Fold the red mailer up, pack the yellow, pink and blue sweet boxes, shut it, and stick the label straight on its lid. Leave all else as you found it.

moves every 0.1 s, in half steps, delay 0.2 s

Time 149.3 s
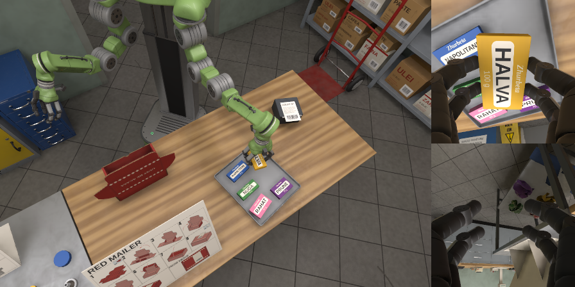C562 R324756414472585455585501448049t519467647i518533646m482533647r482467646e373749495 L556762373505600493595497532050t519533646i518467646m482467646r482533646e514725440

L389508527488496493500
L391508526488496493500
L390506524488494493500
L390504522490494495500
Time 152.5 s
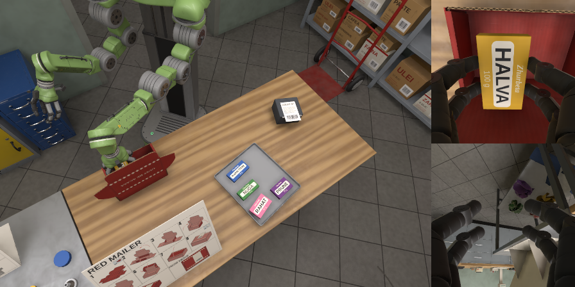C562 R323756414472585455585501448049t519467647i518533646m482533647r482467646e373749495 L418757355500600500583500556050t519533646i518467646m482467646r482533646e450709424

Lt499491498i501513497m501513497r501487497
L502498501i501513497m501513497r501487497
Li501513497m501513497r501487497
L502518501i501513497m501513497r501487497
L503552503i501513497m501513497r501487497
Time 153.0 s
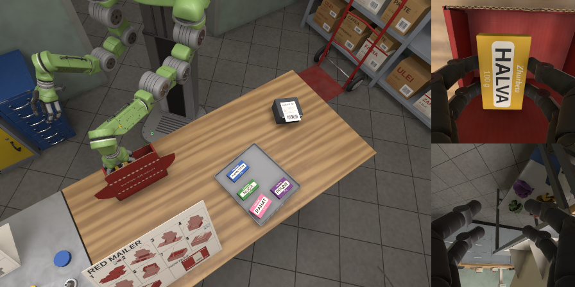C562 R323756414472585455585501448049t519467647i518533646m482533647r482467646e373749496 L418758354500600500583500555049t518533646i518467646m482467646r482533646e451709424

L503574503i501513497m501513497r501487497
L501576502500498500500i501513498m501513498r501487498
L501568502i501513498m501513498r501487498
L501558504
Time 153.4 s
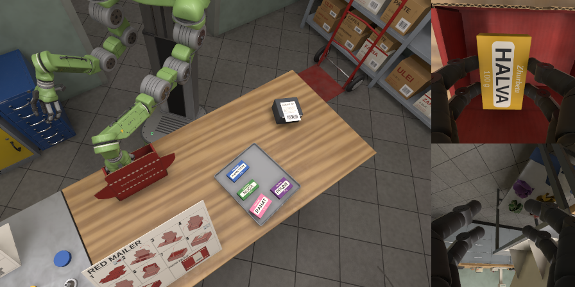C562 R323756414472585455585501448049t519467647i518533646m482533647r482467646e373749495 L419768354500600500583500555049t518533646i518467646m482467646r482533646e451716424

L503544503i501513497m501513497r501487497
L503536503
L502520501
hold
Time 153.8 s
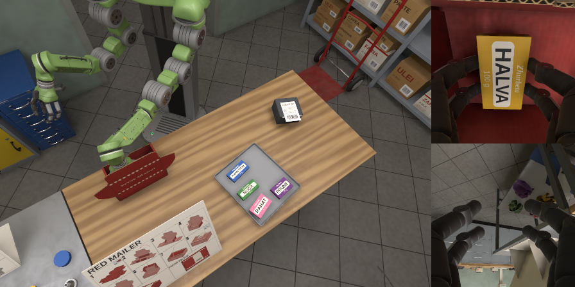C562 R323756414472585455585501448049t519467647i518533646m482533647r482467646e373749496 L418781355500600500583500556049t518533646i518467647m482467647r482533646e451723425

L501498502
hold
hold
hold
hold
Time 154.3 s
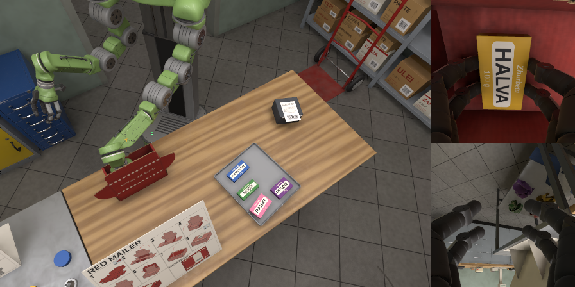C562 R323756414472585455585501448049t519467647i518533646m482533647r482467646e373749495 L418784354500600500583500556049t518533646i518467646m482467646r482533646e451725425

L501496504
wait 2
Li501512498m501513498r501488498
Lt500496499i500506499m500506499r500494499
Lt500501500i500500501m500499500r500500501
Li500499500r500501500
Lt500501500i500499500m500499500r500501500
Lt500502500i500498499m500498500r500502499
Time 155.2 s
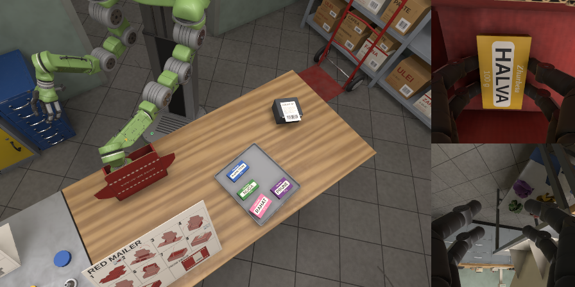C562 R323756414472585455585501448049t519467647i518533646m482533647r482467646e373749495 L418784354500600500583500556052t518534646i518466647m482466647r482534647e451725425

Lt500503500i500497500m500497500r500503500
Lt500505500i500495500m500495500r500505500
hold
hold
Lt501501500
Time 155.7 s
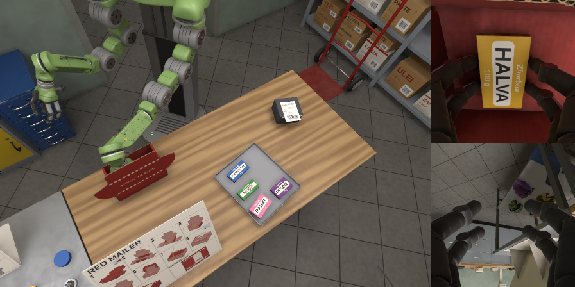C562 R323756414472585455585501448049t519467647i518533646m482533647r482467646e373749495 L418784354500600500583500556062t518539646i518461647m482461647r482539647e451725425

Re499498498 L504480505e499512498
L506450507e501498498
L506420507
L505400503
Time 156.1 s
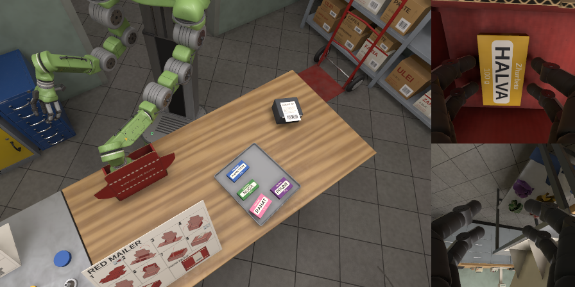C562 R323756414472585455585501448049t519467647i518533646m482533647r482467646e373749496 L419781355500600500583500556064t519540646i518460647m482460647r482540647e451726425

L512404511498502499500t500504500i500496500m500496500r500504500
L521416521495506497500
L539446539490514495500
L558472556485520492500
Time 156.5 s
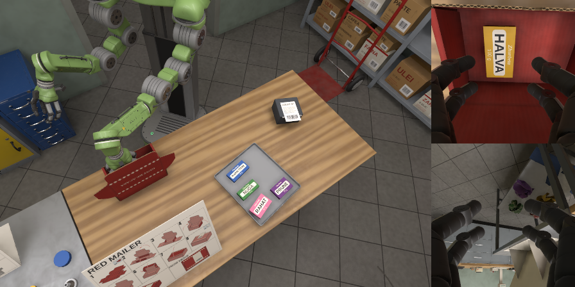C562 R323756414472585455585501448049t519467647i518533646m482533647r482467646e373749496 L420761356500600498583501555067t519542646i518458647m482458647r482541647e452717426

L573490568481524491500r500501500
L579494575478526490500
L584496573480526489500
L587498566482524489500
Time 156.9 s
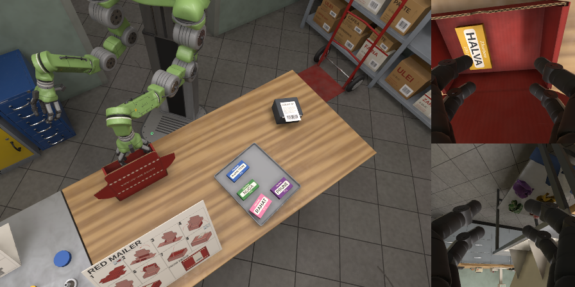C562 R323756414472585455585500448049t519467647i518533646m482533647r482467646e373749496 L433755368504599484591503541071t519544646i518456647m482456647r482544647e458723439

L589502555485524492500
L594506543490522495500
L598510529495520497500
L604516519498520499500
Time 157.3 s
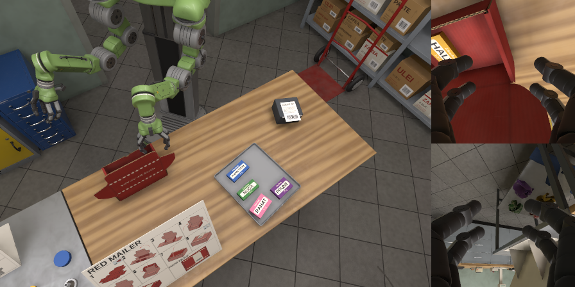C562 R323756414472585455585500448049t519467647i518533646m482533647r482467646e373749496 L451754380505595469597503523071t519544646i518456647m482456647r482544647e469736458

L609518509500518500500
L610518505502516501500
L609518503503516503500
L609518501503516503500
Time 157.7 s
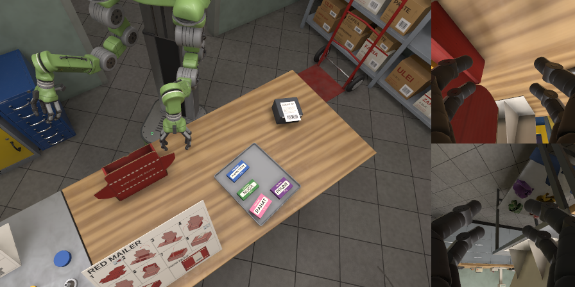C562 R323756414472585455585500448049t519467647i518533646m482533647r482467646e373749496 L477758383499594467600504508071t519544646i518456647m482456647r482544647e481744466

L608518499501516504500
L607518501501516502500
L607516501502516501500
L608516499502516501500
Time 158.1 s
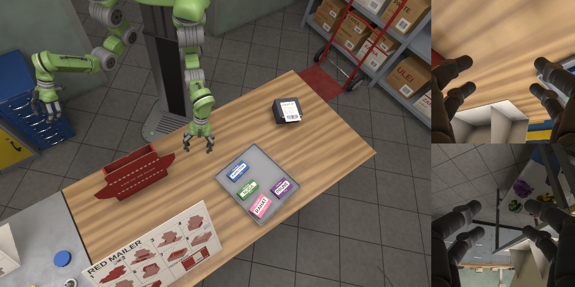C562 R323756414472585455585500448049t519467647i518533646m482533647r482467646e373749496 L497762383492595469600507497071t519544646i518456647m482456647r482544647e487745465

Re499498498 L607512495502516501500e552498466
L606508491504518499500e556486463
Re498506494 L604502486503518497500e556466463
Re496510495 L602496478505518494500e553452461
